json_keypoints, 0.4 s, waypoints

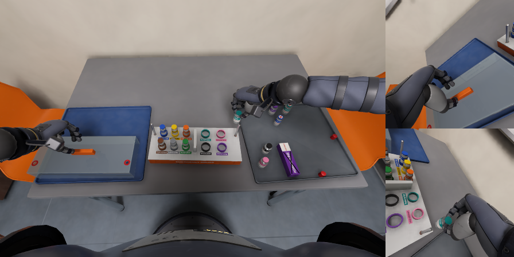R 511 -171 859, 2 2 -100, 78 63 3, 6, tips 15 31 124, 16 60 126, 6 45 63, -10 42 56, -22 41 51. L 386 379 865, 0 0 -100, -100 0 0, 26, tips 15 -26 124, 24 -67 125, 7 -67 126, -10 -40 66, -21 -39 60. Base. Head -1 58. Camera 119 0 1376, 53 -1 -85, -1 -100 0
{"right": {"points": [508.8, -172.7, 979.0, 501.0, -179.1, 858.8, 521.5, -162.6, 859.4], "thumb": [15.2, 31.3, 123.7], "index": [16.1, 60.1, 125.6], "middle": [6.3, 44.9, 62.9], "ring": [-10.5, 42.2, 56.0], "little": [-21.9, 41.1, 51.0]}, "left": {"points": [385.5, 378.9, 985.3, 362.6, 379.0, 865.3, 408.5, 378.9, 865.3], "thumb": [15.2, -26.1, 124.5], "index": [24.1, -66.8, 125.4], "middle": [6.9, -67.1, 125.5], "ring": [-9.8, -40.0, 65.7], "little": [-21.4, -38.8, 59.5]}, "base": [0.0, 0.0, 0.000], "head": [-0.009, 1.008]}

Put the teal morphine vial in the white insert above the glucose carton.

{"right": {"points": [480.9, -76.5, 971.1, 474.0, -82.5, 851.1, 489.7, -70.1, 851.2], "thumb": [15.9, 41.6, 120.6], "index": [17.3, 49.9, 121.8], "middle": [6.3, 44.4, 63.1], "ring": [-9.8, 41.7, 56.3], "little": [-21.1, 40.2, 51.9]}, "left": {"points": [385.4, 379.2, 985.0, 363.0, 378.9, 864.9, 408.9, 378.6, 865.1], "thumb": [15.4, -25.5, 124.5], "middle": [6.8, -66.8, 125.6], "ring": [-9.8, -40.1, 65.8], "little": [-21.2, -38.8, 59.5]}, "head": [-0.011, 1.008]}
